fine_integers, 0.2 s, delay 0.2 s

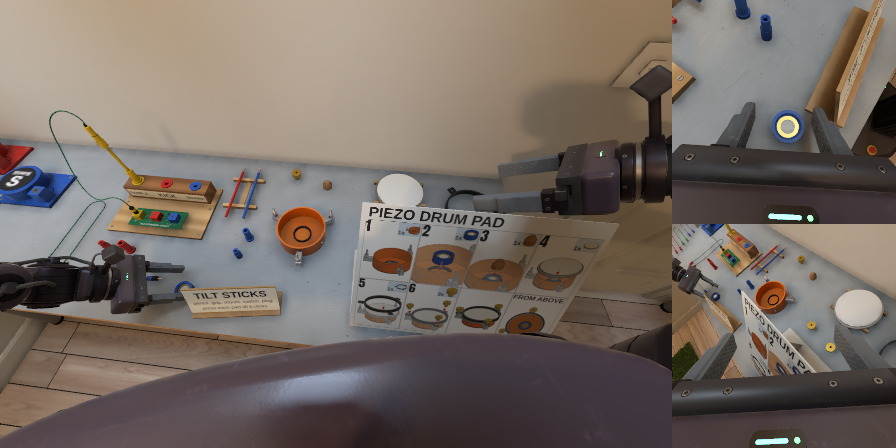R 336 -276 1137, 49 61 -62, 63 -74 -24, 110. L 382 318 841, 19 -65 -74, -96 -28 0, 62. Base. Camera 121 -9 1428, 53 -8 -84, -14 -99 0
33637,-27610,113698,-23490,-7168,-9773,11000,38205,31761,84110,20692,-15458,8021,6232,0,0,0

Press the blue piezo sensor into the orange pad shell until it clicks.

33600,-27646,113709,-23483,-7169,-9788,11000,37022,31925,84098,21571,-14343,8501,6232,1,1,1
